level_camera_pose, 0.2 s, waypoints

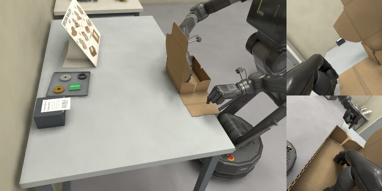R 263 735 1048, -1 100 -1, 21 -1 -98, 81, tips 15 -3 124, 21 93 125, 4 93 124, -13 94 121, -28 95 107. L 331 689 772, -51 86 -3, 84 50 21, 0, tips 21 -44 80, 17 -47 124, 6 -44 74, -10 -40 66, -22 -38 59. Base. Camera 1551, 3 65 76, 100 -4 0
R566684512499600499521499402081t500500500i500500500m500500500r500500500l500500500 L583672443449586497584550521000t500500500i500500500m500500500r500500500l500500500 B500500500

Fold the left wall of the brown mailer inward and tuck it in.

R566686513500600499521499402078t500504500i500499500m499502501r500500501 L593672446437578495576563514000i499500500m500499501r500501500
